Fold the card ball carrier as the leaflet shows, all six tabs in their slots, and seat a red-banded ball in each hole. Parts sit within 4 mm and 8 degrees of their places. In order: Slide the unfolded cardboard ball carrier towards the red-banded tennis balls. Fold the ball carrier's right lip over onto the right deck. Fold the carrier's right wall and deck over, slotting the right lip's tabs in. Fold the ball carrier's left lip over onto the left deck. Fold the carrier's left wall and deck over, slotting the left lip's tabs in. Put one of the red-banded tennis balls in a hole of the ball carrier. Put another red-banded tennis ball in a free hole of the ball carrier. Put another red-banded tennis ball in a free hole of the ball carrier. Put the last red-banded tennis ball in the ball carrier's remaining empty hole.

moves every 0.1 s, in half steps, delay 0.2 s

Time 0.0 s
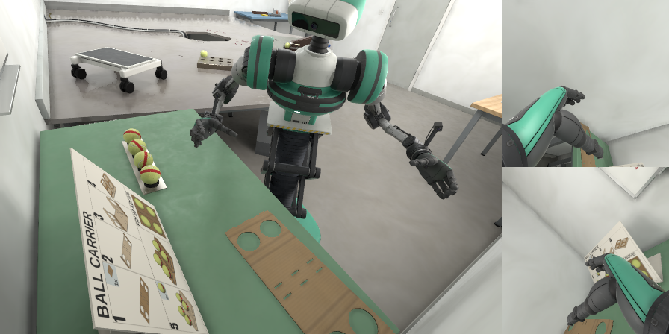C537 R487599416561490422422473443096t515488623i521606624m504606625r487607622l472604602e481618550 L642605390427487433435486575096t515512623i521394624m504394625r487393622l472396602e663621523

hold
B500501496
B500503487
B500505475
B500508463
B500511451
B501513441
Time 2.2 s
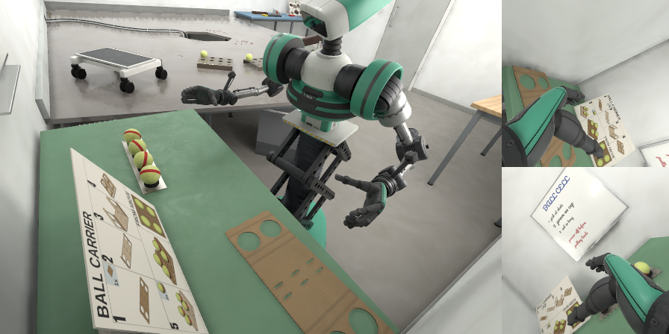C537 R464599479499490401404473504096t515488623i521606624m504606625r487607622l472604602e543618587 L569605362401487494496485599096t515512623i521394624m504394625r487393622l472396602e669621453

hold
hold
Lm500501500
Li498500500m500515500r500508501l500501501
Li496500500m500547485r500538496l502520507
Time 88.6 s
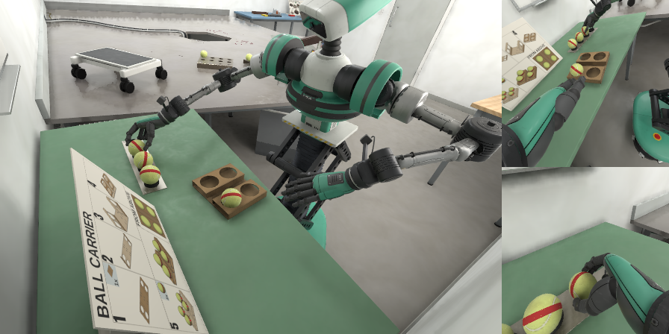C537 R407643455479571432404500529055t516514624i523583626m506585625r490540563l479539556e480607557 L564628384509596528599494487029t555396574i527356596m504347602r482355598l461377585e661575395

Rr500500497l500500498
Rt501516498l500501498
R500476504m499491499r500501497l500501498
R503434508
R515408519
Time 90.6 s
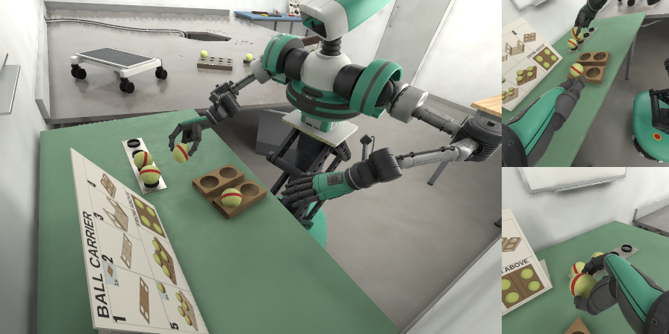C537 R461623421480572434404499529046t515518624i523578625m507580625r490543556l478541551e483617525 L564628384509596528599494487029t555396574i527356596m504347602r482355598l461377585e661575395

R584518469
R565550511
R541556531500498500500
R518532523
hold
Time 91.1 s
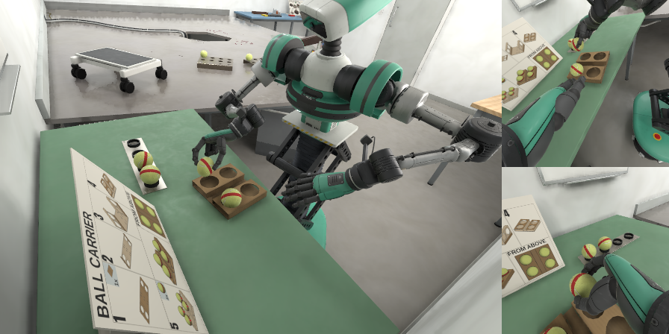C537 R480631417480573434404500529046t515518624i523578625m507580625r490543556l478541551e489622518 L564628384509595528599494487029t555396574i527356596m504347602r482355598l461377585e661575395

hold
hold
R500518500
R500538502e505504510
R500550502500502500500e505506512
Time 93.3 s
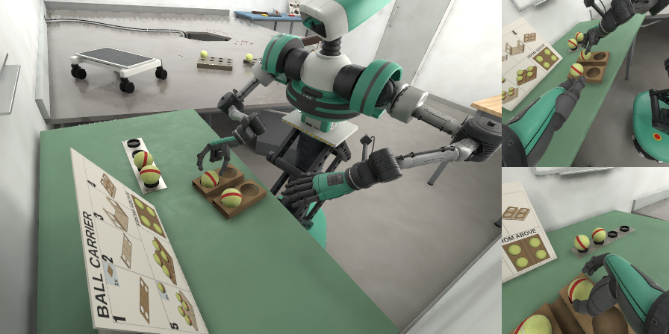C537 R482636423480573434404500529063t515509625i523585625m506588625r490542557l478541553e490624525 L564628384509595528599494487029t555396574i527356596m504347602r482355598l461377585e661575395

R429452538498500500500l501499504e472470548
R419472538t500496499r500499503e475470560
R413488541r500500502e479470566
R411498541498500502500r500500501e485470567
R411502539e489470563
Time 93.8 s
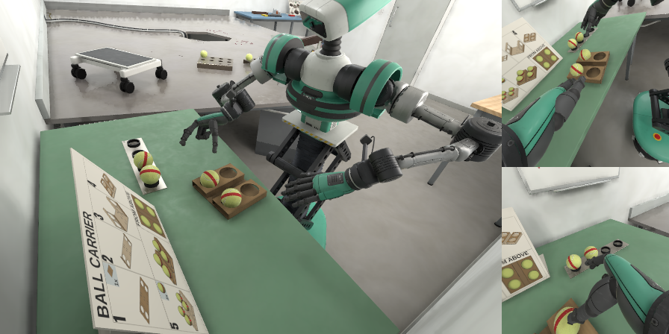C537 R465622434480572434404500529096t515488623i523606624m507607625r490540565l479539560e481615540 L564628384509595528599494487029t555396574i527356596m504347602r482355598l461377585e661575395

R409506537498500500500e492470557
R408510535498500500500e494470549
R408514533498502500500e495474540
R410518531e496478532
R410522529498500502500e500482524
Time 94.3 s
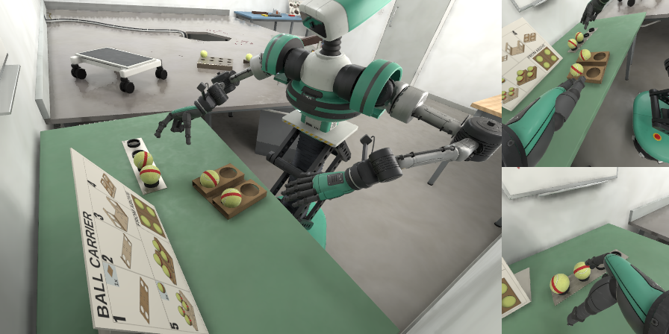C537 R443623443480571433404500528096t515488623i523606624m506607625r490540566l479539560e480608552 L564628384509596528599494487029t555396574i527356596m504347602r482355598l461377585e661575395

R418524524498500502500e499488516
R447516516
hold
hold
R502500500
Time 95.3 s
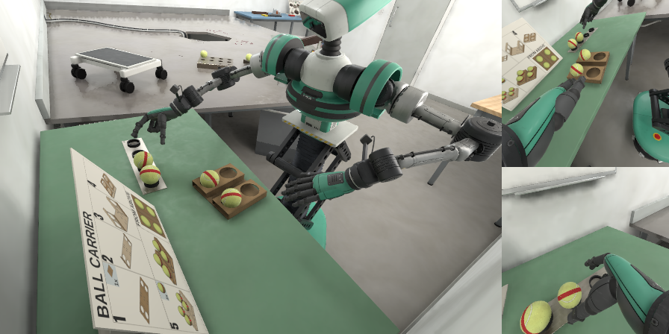C537 R421632446479570432404500529091t515494624i523599626m506600625r490540566l479539560e479608552 L564628384509596528599494487029t555396574i527356596m504347602r482355598l461377585e661575395

R493542460t500512500i500489500m500488500
R496524478t500514500i500489500m500488500
R497508492t500513500i500489500m500499500
Rt499503500i501500500m500499500
Rt500509499i500498499m500495499r500500498l500501498
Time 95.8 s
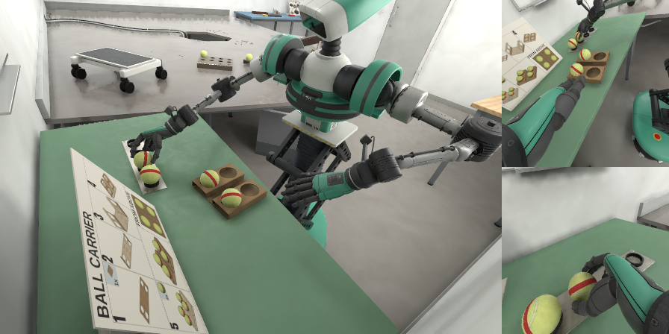C537 R419643437479570432404499529060t516509624i523583626m506585625r490540566l479539560e481614543 L564628384509596528599494487029t555396574i527356596m504347602r482355598l461377585e661575395

Rt501515499i499494500m500491499r500500497l501500497
R500504498t501517499i499493500m500491499r500500497l501500497
Rt501518498i499491499m499489498r500500497l501501497
Rt501518498r500500497l501501497
Rr500500497
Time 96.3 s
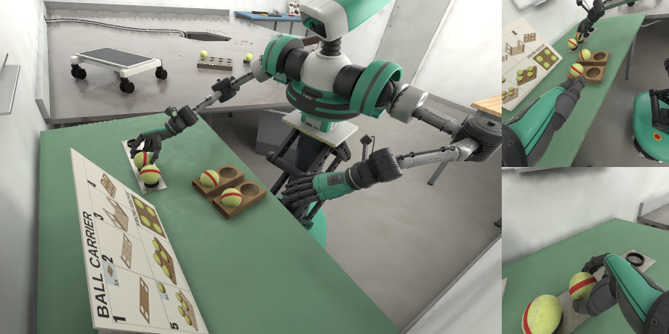C537 R419643436479570432404499529056t515512624i524582626m507584625r490540563l479539557e481614542 L564628384509596528599494487029t555396574i527356596m504347602r482355598l461377585e661575395

R502494500m500491499r500501497l500500498
R502458502e488482505
R505420508r500501497l500500498e483470511
R520410525e486468529
R541424537e491472545
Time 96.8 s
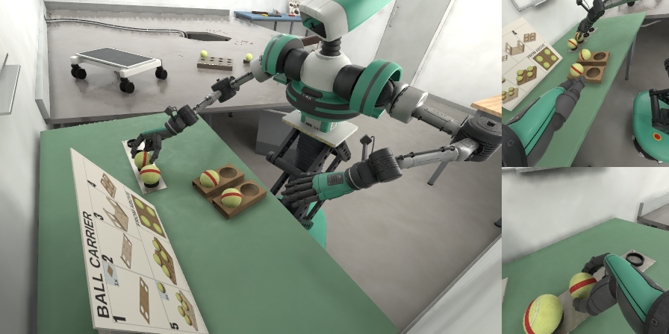C537 R419641436479570432404500529052t516514624i523580625m506582625r490541559l479540553e480613543 L564628384509595528599494487029t555396574i527356596m504347602r482355598l461377585e661575395

R564450525502496498500r500501499l500501499
R583474504502492498500t500517497i500491499m500489498
R593490483502490500500
R596496473502490500500
R596498469502492500500
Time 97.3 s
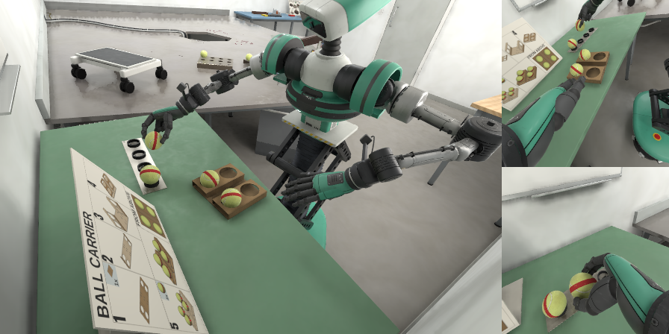C537 R434624441481571432403500526049t515516624i523579625m506581625r490542556l478541551e479608550 L564628384509596528599494487029t555396574i527356596m504347602r482355598l461377585e661575395

R596500467502492500500e508520469
R596498467500492498500e507520463
R594498465500492498500e511524457
R594500465502492500500e514528451
R594498465502494500500e516526445
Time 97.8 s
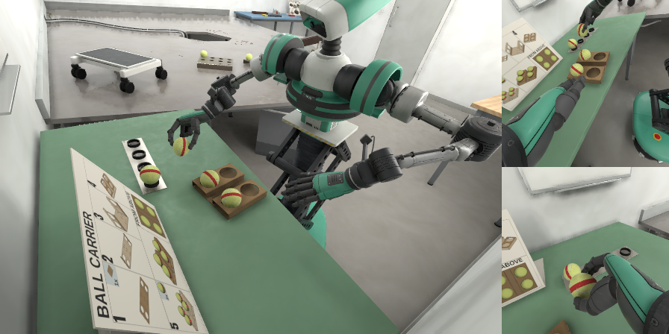C537 R460623433487571431402500519047t515516624i523578625m507580625r490542556l478541551e481614541 L564628384509596528599494487029t555396574i527356596m504347602r482355598l461377585e661575395

R594500465502494500500e518524442
R593498463500492500500e519522440
R593498463500492500500e523520438
R594500465502492500500e527520436
R593498463502492500500e531516435
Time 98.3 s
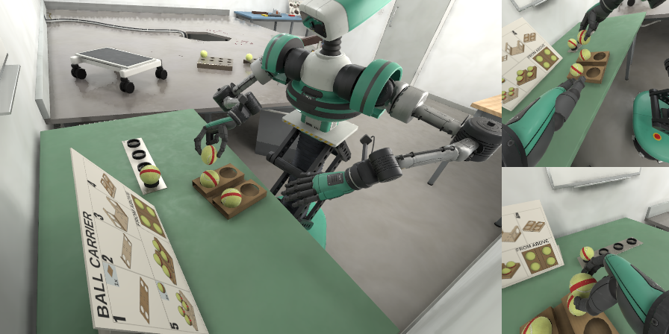C537 R485623423491572431401499513047t515517624i523577625m507580625r490542556l478541551e486621526 L564628384509596528599494487029t555396574i527356596m504347602r482355598l461377585e661575395

R593498463502490498500e533514435
R591498463502488498500e533510439
R586506465502488500500e532508447
R558532477500490500500e523510480
R527558490500492500500e511514513
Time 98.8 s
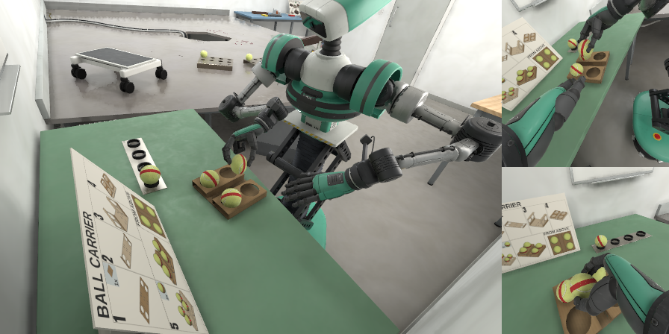C537 R507623415496573432400500505046t515517624i523577625m507579625r490542556l478541551e493624512 L564628384509596528599494487029t555396574i527356596m504347602r482355598l461377585e661575395

R506548500t502515498r499501499l500501500e504510520
R500518502
hold
hold
R500518500
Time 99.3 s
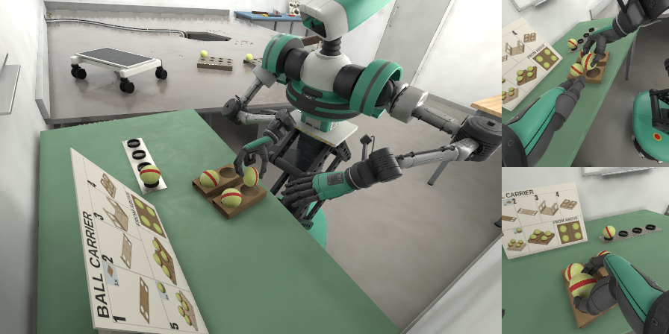C537 R515632411500573432400500500046t516517624i523577625m507579625r490543556l478542551e497626511 L564628384509596528599494487029t555396574i527356596m504347602r482355598l461377585e661575395

R500538500
R500548500
R500546500
R500536500e501504510
R500524500e498500504
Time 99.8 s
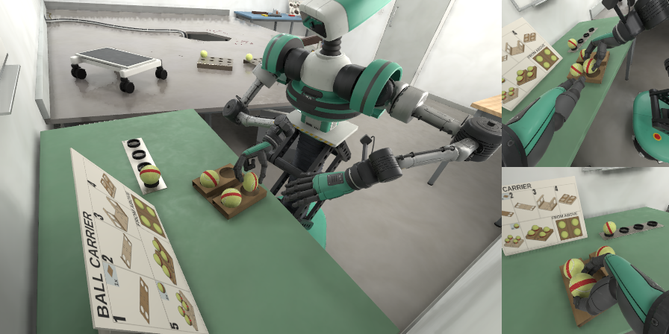C537 R515638411500573432400500500046t516517624i523577625m507579625r489543556l478542551e498627514 L564628384509596528599494487029t555396574i527356596m504347602r482355598l461377585e661575395

R500512500
hold
hold
Rt500512498i500495500m500494499
R500496502t500504500i500498500m500498500
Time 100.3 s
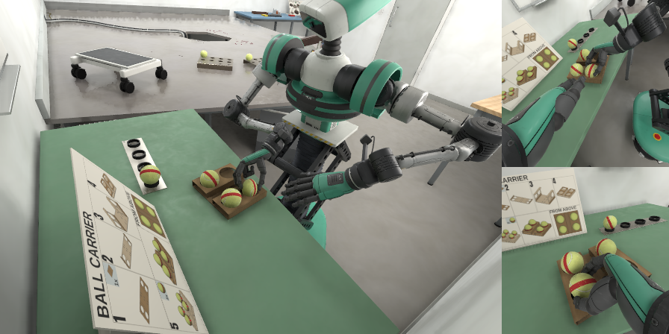C537 R515644411500573432400500500046t516517624i523577625m507579625r489543556l478542551e498628515 L564628384509596528599494487029t555396574i527356596m504347602r482355598l461377585e661575395

Rt500499500i500501500m500501500
R500494502t500499500i500501500m500501500
R500494502t500499500i500502500m500502500
R500486506t500498500i500502500m500502500
R500460526t500494500i500505500m500505500r500499501l500499501
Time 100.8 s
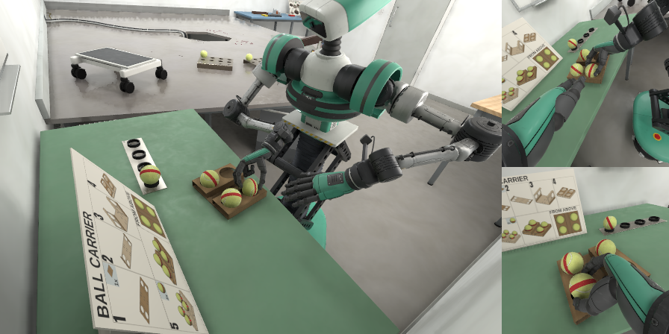C537 R515643411500573432400500500051t516514624i524579625m507582625r489543556l478542551e498628515 L564628384509596528599494487029t555396574i527356596m504347602r482355598l461377585e661575395

R495430542t500488500i500511500m500510500r500499502l500500503
R475420544500506500500t500485500i500515500m500515500r500498506l500499504e475484512
R451426536498510500500t500484500i500517500m500517500r500499504l501498506e469478510
R428440526498510500500t500485498i500515499m500514500r501497504e465476521
R413456521500510500500r501498503l501500502e466478531
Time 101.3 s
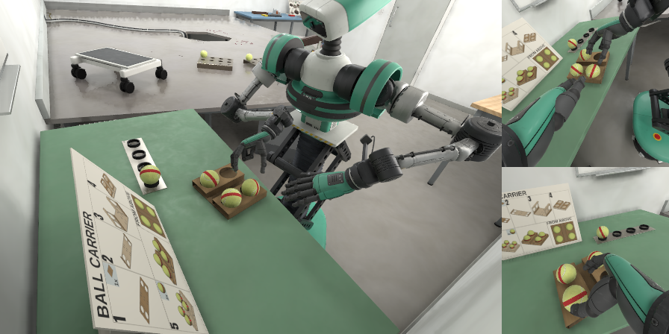C537 R512630420498573432400500502080t516500625i524594625m507596625r490541560l478541555e495626517 L564628384509596528599494487029t555396574i527356596m504347602r482355598l461377585e661575395

R403474518498510500500r500499503l501500502e469478539
R401488518498510500500e471480544
R399496516498512500500e475480544
R399500514498512502500r500501501
R399504514498512502500r500501501
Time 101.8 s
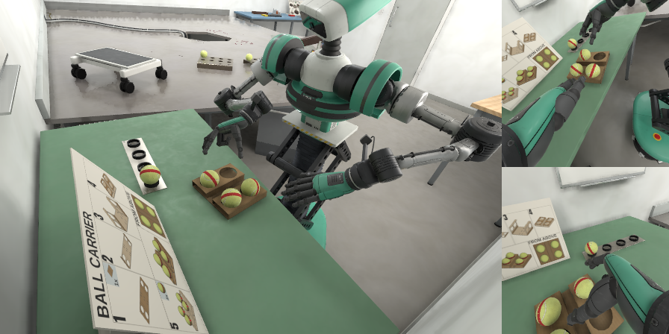C537 R485622425492572431401500512096t515488623i524606624m507606625r490539564l479540559e485619528 L564628384509596528599494487029t555396574i527356596m504347602r482355598l461377585e661575395

R401504514498510500500r500501501
R401506514498510500500e484480531
R401510514498510500500e486480527
R401514514496510500500e490484523
R401518512496510500500e493488517
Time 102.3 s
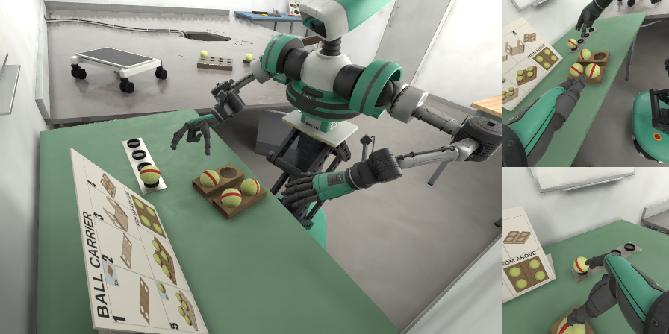C537 R458623428485571431402500521096t515488623i524606624m507606625r490540566l479540559e481615537 L564628384509596528599494487029t555396574i527356596m504347602r482355598l461377585e661575395

R401522512498510502500e493490511
R409522511498510502500
R444514508
R480504504
hold
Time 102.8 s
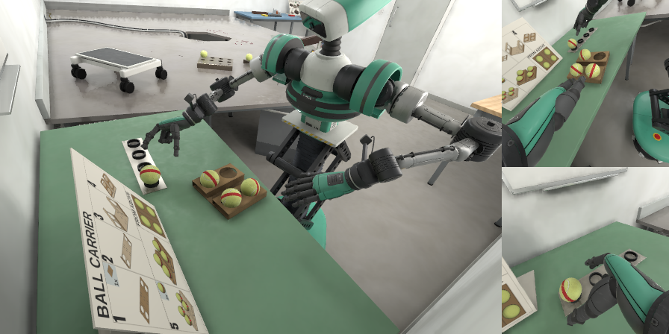C537 R435629431480570431404500529096t515488623i524606624m507606625r490540566l479540559e480612540 L564628384509596528599494487029t555396574i527356596m504347602r482355598l461377585e661575395

hold
hold
hold
hold
hold
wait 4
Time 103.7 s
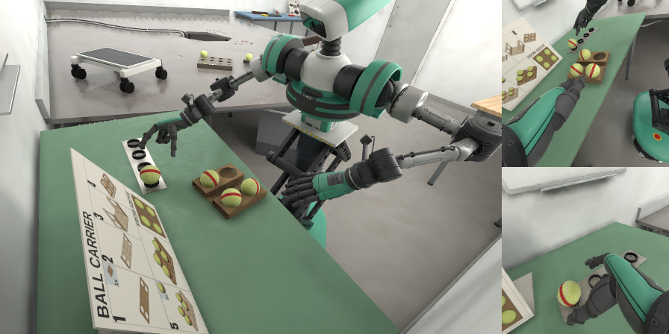C537 R435629431479570431404500529096t515488623i524606624m507606625r490540566l479540559e480612540 L564628384509596528599494487029t555396574i527356596m504347602r482355598l461377585e661575395

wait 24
R494526476t500509502i500497501m499497500
R486552453t500514502i500492501m499491500
R483564441t500516501i500489501m500488500
R484560445t499512500i500488500m500488500
R489544461t499511500i500489500m500488500
R494524478t500513500i500489500m500488500e502500476
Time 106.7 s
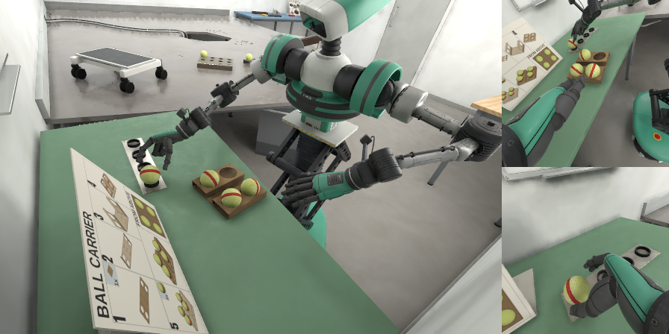C537 R431641420479570431404500529073t515505624i524593626m506594625r490540566l479540559e482617529 L564628384509596528599494487029t555396574i527356596m504347602r482355598l461377585e661575395

R497508492t500509500i500489500m500488500
Rt500501500i500489500m500501500
R500504498t500507500i500501500m500499500
Rt501515499i499500500m500496499r500500497l500500498
Rt502521497i499496499m500492498
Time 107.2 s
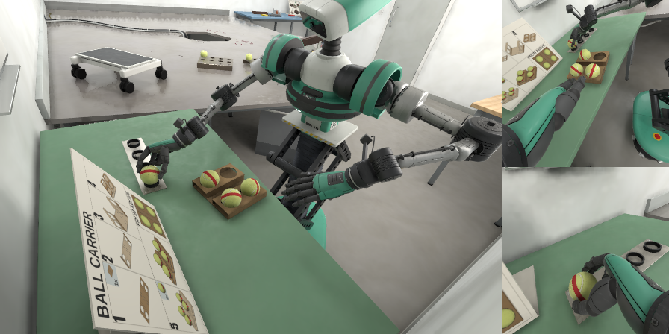C537 R430644417479570431404500529060t515509625i524583626m506586626r490540566l479540559e483617526 L564628384509596528599494487029t555396574i527356596m504347602r482355598l461377585e661575395

Rt501518498i499493500r500500497l501500497
Ri499491500m500489499r500500497
Rt500516498l501500498
R500490500i500492499r500500497l500500498
R502454502l500500498
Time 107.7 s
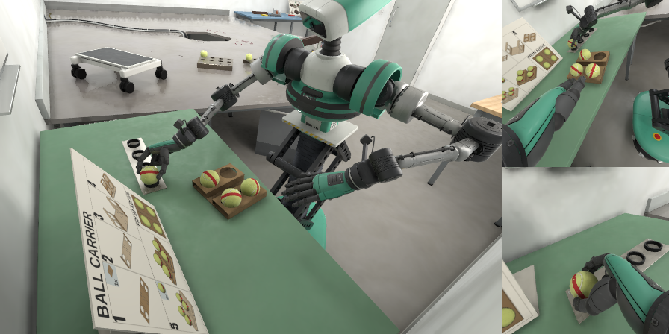C537 R431644417479570431404500529055t516514624i523583626m506585625r490540561l479540556e483617526 L564628384509596528599494487029t555396574i527356596m504347602r482355598l461377585e661575395

R507418510r500501497l500500498
R524408526
R545422541t501518497i500492499m500490498l500501498e485482535
R569450539504494498500
R589476529506486498500m499490498r499501499
